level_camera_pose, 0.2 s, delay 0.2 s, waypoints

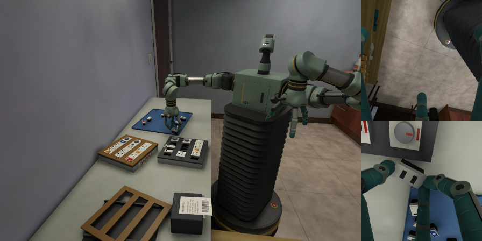R -59 565 1090, 1 100 -2, -80 2 60, 28, tips 0 -48 148, 6 7 145, -6 7 145. L 428 363 716, 0 100 0, -70 0 72, 142, tips 0 82 147, 71 -41 147, -71 -41 147. Base. Camera 658, -1 43 90, 100 1 0
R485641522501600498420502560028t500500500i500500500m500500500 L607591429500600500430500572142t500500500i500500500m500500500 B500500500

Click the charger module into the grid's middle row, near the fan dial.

R496642495502600497405503532014t500521496i490489491m510489492
